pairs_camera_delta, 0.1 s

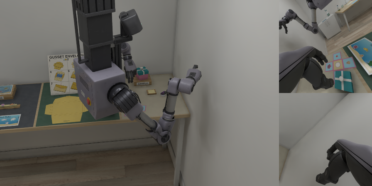R 314 -79 1924, 32 29 90, 19 -95 23, 63, tips 15 5 124, 22 42 64, 5 125 121, -11 38 58, -27 36 55. L -78 -99 2360, 1 87 50, -32 -47 82, 54, tips 15 -12 124, 24 -81 125, 5 -81 125, -11 -40 66, -27 -38 60. Base. Camera 2187, 0 -84 -55

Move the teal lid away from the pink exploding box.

R: position x=+0 y=+17 z=+11 thumb thumb_x=+0 thumb_y=+0 thumb_z=+0 index index_x=+0 index_y=+0 index_z=+0 middle middle_x=+0 middle_y=-1 middle_z=+0 ring ring_x=+0 ring_y=+0 ring_z=+0 little little_x=+0 little_y=-1 little_z=+0 | L: position x=+0 y=+17 z=+11 grip=+1 thumb thumb_x=+0 thumb_y=+0 thumb_z=+0 index index_x=+0 index_y=+0 index_z=+0 middle middle_x=+0 middle_y=+0 middle_z=+0 ring ring_x=+0 ring_y=-1 ring_z=+0 little little_x=+0 little_y=+1 little_z=+0 | base forward=+0 left=+0 turn_left=+0.0
